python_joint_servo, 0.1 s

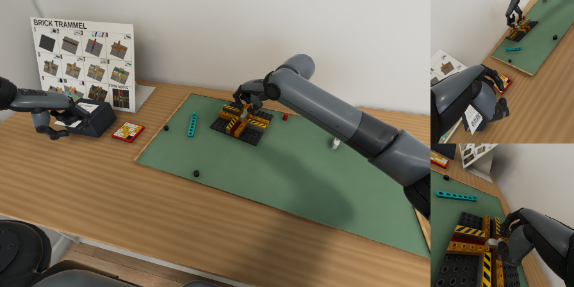R joints 67 35 -56 87 67 -55 12, 670 46 60, 7 10 -99, 64 76 12, 7, tips 17 30 108, 25 63 109, 6 43 75, -13 41 66. L joints 60 143 -69 128 142 -44 -38, 380 458 123, 0 0 -100, -90 44 0, 7, tips 17 -30 108, 25 -63 109, 6 -43 75, -13 -40 66. Torso joints 503. Base. Camera 128 20 458, 66 16 -73, 24 -97 0
right.servo_j([1.174, 0.617, -0.980, 1.520, 1.168, -0.959, 0.203])
right.gripper.move(0.007)
right.move_thumb(0.017, 0.030, 0.108)
right.move_index(0.025, 0.063, 0.109)
right.move_middle(0.006, 0.043, 0.075)
right.move_ring(-0.013, 0.041, 0.066)
left.servo_j([1.048, 2.500, -1.206, 2.237, 2.473, -0.767, -0.670])
left.gripper.move(0.007)
left.move_thumb(0.017, -0.030, 0.108)
left.move_index(0.025, -0.063, 0.109)
left.move_middle(0.006, -0.043, 0.075)
left.move_ring(-0.013, -0.040, 0.066)
torso.move(0.503)
base.move(0.000, 0.000, 0.000)

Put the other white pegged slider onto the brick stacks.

right.servo_j([1.158, 0.718, -0.960, 1.595, 1.231, -0.966, 0.173])
right.move_thumb(0.018, 0.030, 0.108)
right.move_ring(-0.013, 0.040, 0.066)
left.servo_j([1.048, 2.501, -1.204, 2.240, 2.472, -0.766, -0.667])
left.move_thumb(0.017, -0.029, 0.108)
